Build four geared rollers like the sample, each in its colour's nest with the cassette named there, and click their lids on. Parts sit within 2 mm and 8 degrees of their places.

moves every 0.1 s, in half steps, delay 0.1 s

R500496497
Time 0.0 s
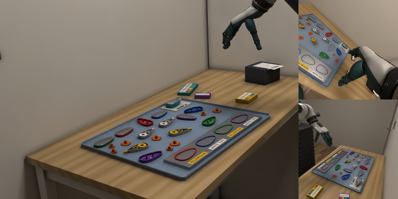C518 R573569589500600500416500554096t515488623i521606624m504606625r487607622l472604602e655570578

Rm500498500
Ri498500500m500481499r500489501l500498501
R500498497i496500500m500456485r500458494l502476507
Ri495500500m502444462r502436467l506446496
Rm502458456r503448447l507439468
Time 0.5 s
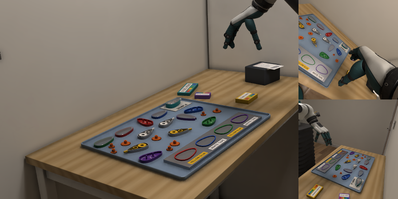C518 R573569589500600500416500554081t515488623i517606624m504562610r488563614l474578609e655570578

Ri498500500m502482468r502476456l504462454
Rl502488463
Rm500499494l500500483
Rm500500496r500501495l501500494
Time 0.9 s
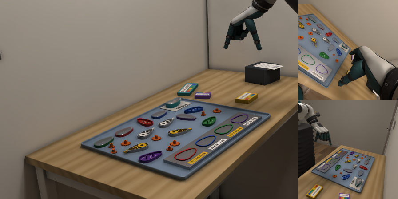C518 R573569589500600500416500554072t515488623i516605624m506544578r490539570l478539562e655570578

Rr500501496
R499496496499500501500m500500498
R496496493497502503500
R491498492493504504500
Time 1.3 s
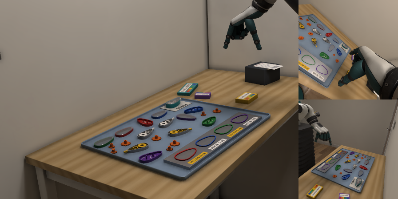C518 R572569589499600499416500554072t515488623i516605624m506544574r490540567l479539560e655570578

R489498489490506507500
R487496487487506510500
R484496485483508511500
R480494483480510511500
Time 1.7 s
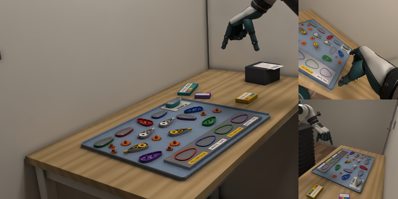C518 R569569587493599490419500558072t515488623i516605624m506544574r490540567l479539559e655570578

R477494480477512514500
R476492479475512517500
R476490476469514517500
R473488476465516519500
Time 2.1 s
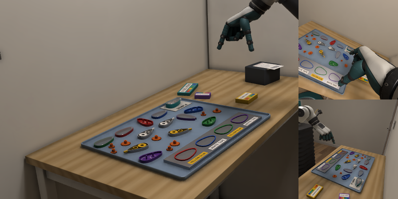C518 R564568582481594474424503565072t515488623i516605624m506544574r490540567l479539559e654571577

R470484476461518520500
R469482475458520520500
R469478475452522520500
R467474476449522520500
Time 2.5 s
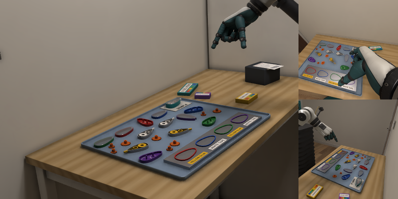C518 R557564577463579451433513573072t515488623i516605624m506544574r490540567l479539559e654572576

R469472480445524519500
R469468483439526519500
R470466488434528519500
R470462493429528518500
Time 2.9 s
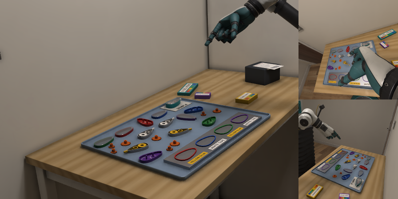C518 R550557573443547433443536574072t515488623i516605624m506544574r490540567l479539559e654573574

R473460499428528516500
R475458506424528515500
R476456513418528515500
R478458523412528512500
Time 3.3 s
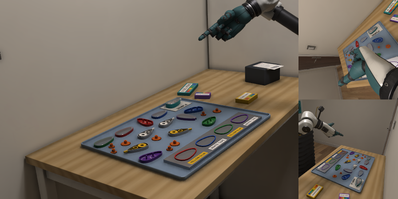C518 R544547575427502432450566556072t515488623i516605624m506544574r490540567l479539559e654575572

R482462533410526512500
R485466541407526509500
R488472550404526509500
R491478555401524509500
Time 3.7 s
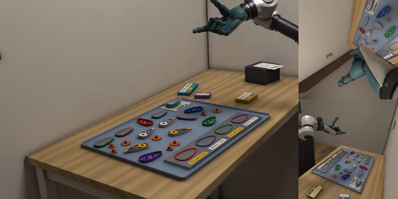C518 R540539585418460460451586514072t515488623i516605624m506544574r490540567l479539559e653576570

R495486562398524509500
R498492568397522508500
R499502572395520509500
R502512575393520512500
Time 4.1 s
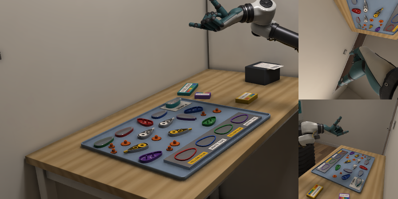C518 R539537601418443511444573461072t515488623i516605624m506544574r490540567l479539559e653578568

R504520579390520515500
R502526578391520519500
R499532578388524525500
R498540574387528529500
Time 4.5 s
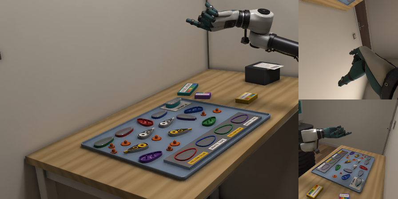C518 R540544620431462561429519432072t515488623i516605624m506544574r490540567l479539559e650580564

R493544567387530535500
R488550552393532538500
R485554538400532536500
R485560524407532535500
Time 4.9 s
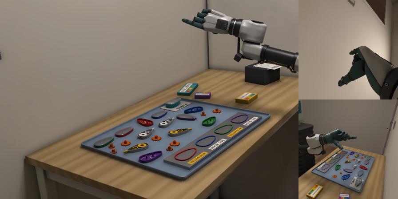C518 R539557633451507587421455459072t515488623i516605624m506544574r490540567l479539559e641583556

R485562513411532533500
R483568503417532530500
R484568499424532526500
R486566497431534519500
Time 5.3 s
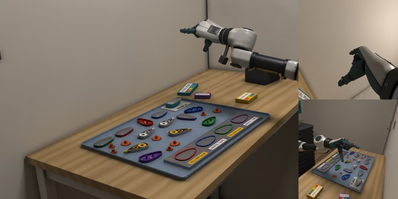C518 R536573636464549579431429512072t515488623i516605624m506544574r490540567l479539559e631583547

R489564497436532513500
R490560496442530508500
R493556493449528503500
R494552489455524498500
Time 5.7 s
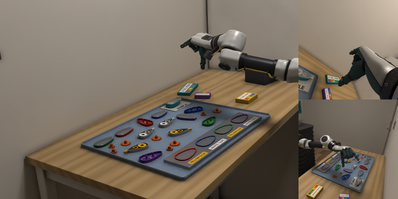C518 R534587635474576559443438555072t515488623i516605624m506544574r490540567l479539559e622580544

R496548482458522495500
R496544479460520492500
R496538473462518490500
R497534472465514490500
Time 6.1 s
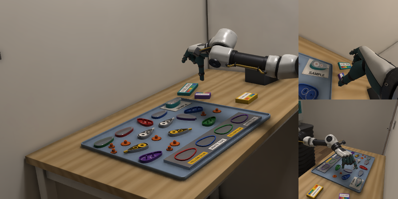C518 R534598630485591538451460577072t515488623i516605624m506544574r490540567l479539559e615576544

R497530469467512490500
R495526468472512492500
R497522466473510493500
R498516467476508493500
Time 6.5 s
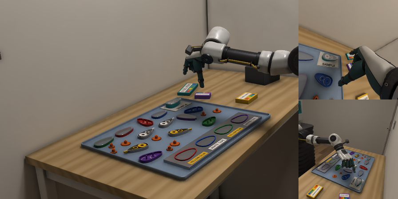C518 R533605623493598518456481588072t515488623i516605624m506544574r490540567l479539559e610572544

R498512470479506493500
R498510473482506493500
R500508477484504493500
R500504480489502494500
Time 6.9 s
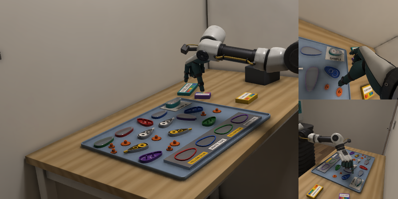C518 R533608618498600504459495591072t515488623i516605624m506544574r490540567l479539559e607570544

R500500483493502496500
R500500489494502497500
R500498494
hold
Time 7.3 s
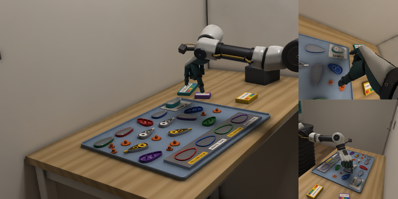C518 R533609615500600500460500592072t515488623i516605624m506544574r490540567l479539559e606569544

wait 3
R501494496
R501492496
hold
R501496496
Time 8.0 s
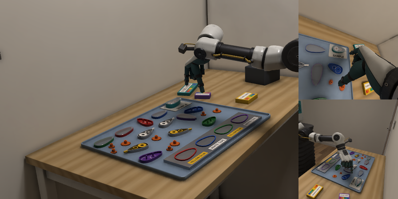C518 R533608615500600500460500592072t515488623i516605624m506544574r490540567l479539559e606569544

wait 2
R500498497t500502501i500498501
R500500497t500512501i500489501
R500504497
R500508497t500513501i499486501
